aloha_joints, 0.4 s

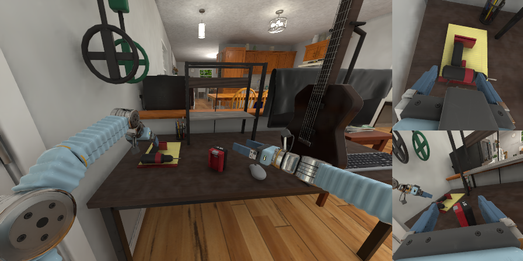R joints 7 -10 -6 113 86 45 74, 532 -249 184, 82 57 -1, 56 -81 -15, 94. L joints -21 25 -8 60 -21 59 8, 678 183 139, 65 -6 -76, -9 -100 0, 94. Torso joints 235. Camera 65 -9 429, 93 -9 -35, -9 -100 0
[-0.368, 0.440, -0.139, 1.047, -0.373, 1.028, 0.131, 1.00, 0.126, -0.166, -0.105, 1.971, 1.498, 0.783, 1.297, 1.00, 0.235]

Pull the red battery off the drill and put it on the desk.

[-0.381, 0.413, -0.140, 1.059, -0.378, 1.051, 0.136, 1.00, 0.126, -0.166, -0.104, 1.971, 1.498, 0.781, 1.297, 1.00, 0.234]
